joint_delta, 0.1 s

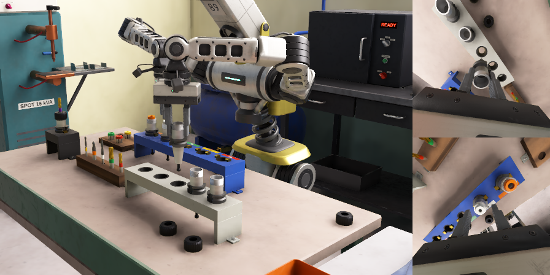R joints 124 35 -104 122 -63 81 -72, 323 -96 177, 0 0 -100, -45 -89 0, 46. L joints 123 36 -114 77 -64 93 -103, 509 232 220, 0 0 -100, 66 -75 0, 31. Torso joints 346. Base. Camera 1236 1234 561, -61 -74 -28, -77 63 0

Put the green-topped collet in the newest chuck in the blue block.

R508568480490492529418500 L515498521564510501474490
